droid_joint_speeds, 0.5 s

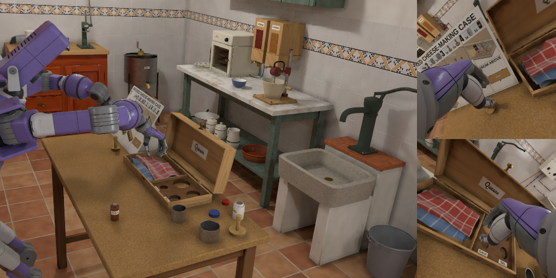R joints 133 38 -112 97 66 -59 70, 610 -127 157, 0 0 -100, 100 1 0, 23, tips 15 28 124, 21 66 125, 4 66 125, -13 66 122. L joints 119 57 -94 105 57 -68 64, 584 249 142, 0 0 -100, -99 -15 0, 37, tips 15 -21 124, 21 -73 125, 4 -73 126, -13 -74 122. Torso joints 410. Base. Camera -56 -1684 877, 48 80 -35, 87 -49 8

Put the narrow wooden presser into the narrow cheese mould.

[0.00, 0.00, 0.00, 0.00, 0.00, 0.00, 0.00, 0.76, 0.000, 0.000, 0.000, 0.000, 0.000, 0.000, 0.000, 0.000, 0.000, 0.000, 0.000, 0.000, -0.21, 0.18, -0.02, -0.12, -0.11, 0.26, -0.10, 0.61, 0.000, 0.000, 0.000, 0.000, 0.000, 0.000, 0.000, 0.000, 0.000, 0.000, 0.000, 0.000, 0.000, 0.000, 0.000, 0.000]
